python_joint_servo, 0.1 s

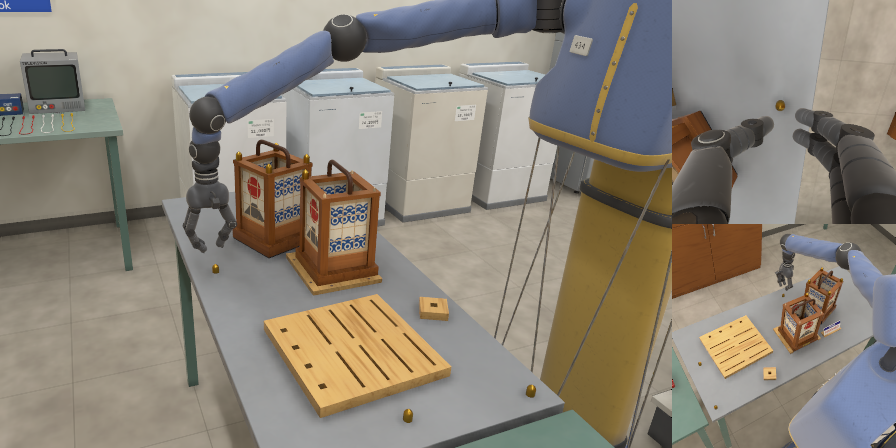R joints 80 28 -113 40 -65 15 112, 979 -455 893, 0 1 -100, 100 -7 0, 26, tips 0 -25 177, 15 24 178, -15 23 178. Torso joints 916. Base. Camera 1361 958 1620, -43 -80 -42, -89 46 4
arm.servo_j([1.403, 0.483, -1.980, 0.697, -1.127, 0.266, 1.948])
arm.gripper.move(0.026)
arm.move_thumb(0.000, -0.025, 0.177)
arm.move_index(0.015, 0.024, 0.178)
arm.move_middle(-0.015, 0.023, 0.178)
torso.move(0.916)
base.move(0.000, 0.000, 0.000)

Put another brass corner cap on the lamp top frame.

arm.servo_j([1.373, 0.470, -1.976, 0.668, -1.101, 0.258, 1.937])
